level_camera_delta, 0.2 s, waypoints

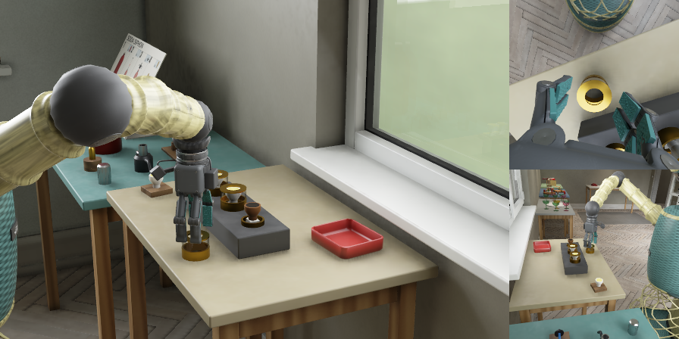R -129 684 1621, 1 100 0, 22 0 98, 80. Camera 746, 0 32 95, 100 1 0

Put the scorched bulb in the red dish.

R504450502500528500500
